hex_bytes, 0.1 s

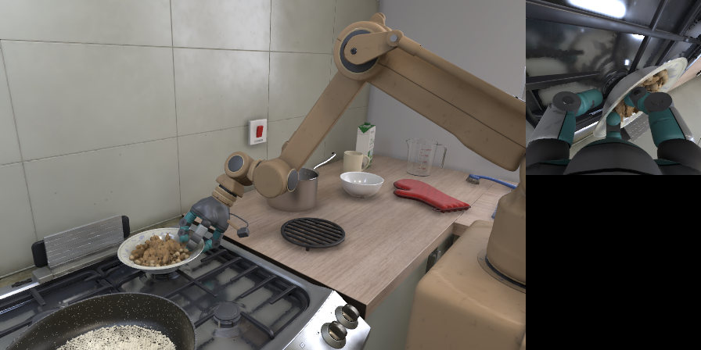R -162 436 809, -54 79 -30, -69 -62 -38, 34, tips 0 -28 119, 24 14 119, -24 14 120. Camera 478, 1 30 95, 100 -2 0

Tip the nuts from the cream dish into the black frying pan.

800800800800800800CB280080D8007F37F380080D800800
